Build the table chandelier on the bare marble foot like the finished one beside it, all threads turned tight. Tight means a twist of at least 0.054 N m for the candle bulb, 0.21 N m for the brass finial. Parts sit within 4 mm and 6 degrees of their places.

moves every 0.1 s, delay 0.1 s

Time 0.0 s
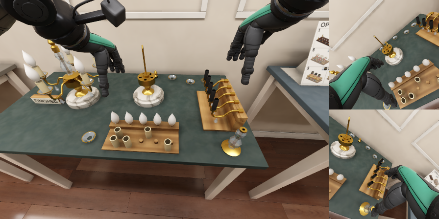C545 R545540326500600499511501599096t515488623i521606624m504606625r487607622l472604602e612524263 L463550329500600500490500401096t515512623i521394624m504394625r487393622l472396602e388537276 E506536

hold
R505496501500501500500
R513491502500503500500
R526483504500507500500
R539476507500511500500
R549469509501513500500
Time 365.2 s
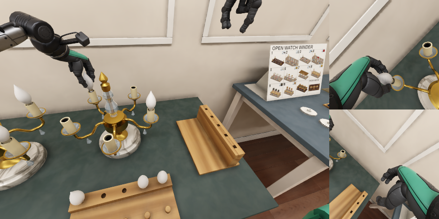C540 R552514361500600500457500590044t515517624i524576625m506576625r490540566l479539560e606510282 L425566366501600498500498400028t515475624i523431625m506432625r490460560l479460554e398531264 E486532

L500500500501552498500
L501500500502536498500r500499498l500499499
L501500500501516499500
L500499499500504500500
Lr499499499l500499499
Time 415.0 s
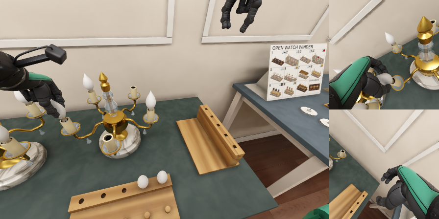C540 R552514361500600500457500590044t515517624i524576625m506576625r490540566l479539560e606510282 L422565323502600499533498406027t514475624i524433625m506432625r490457555l478458550e378533236 E486532

L500500500501550500500
L500500500502551500500
L500500499502551500500
L500500499501551500500
L500500500501551500500e506504520
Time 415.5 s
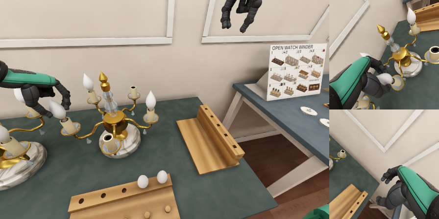C540 R552513361500600500457500590044t515517624i524576625m506576625r490540566l479539560e606510282 L422565323500600499456500410027t515475624i524433625m506432625r490457555l478458550e376535228 E486532

L500500500501551500500
L500500499501550500500
L499500499501550501500t502487497
L499500500502551501500e520499539
L499500500502547501500
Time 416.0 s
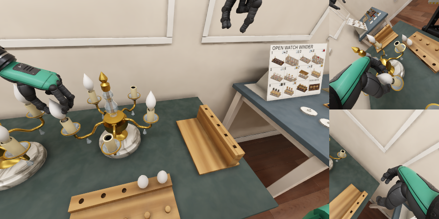C540 R552513361500600500457500590044t515517624i524576625m506576625r490540566l479539560e606510282 L422565323500600502401500487027t515475624i524433625m506432625r490457555l478458550e381538242 E486532

L500499499501530501500
L500500499500512501500
hold
hold
L499499500500499500500t500490498i499506499m500505498
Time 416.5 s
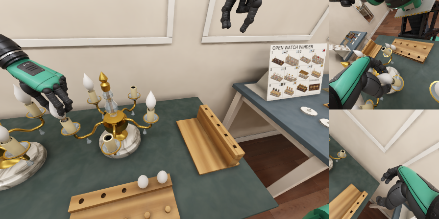C540 R552513361500600500457500590044t515517624i524576625m506576625r490540566l479539560e606510282 L422565323500600503403499523027t515475624i524433625m506433625r490457555l478458550e387537252 E486532

L499499500500498500500t500497500i500502500m500502500
L499500499500497500500t500501500i500499500m500499500
L500500499500497500500t500501500i500499500m500499500
L500500500500498500500t501502500i500498500m500498500
L500500500t501502500i500498500m500498500
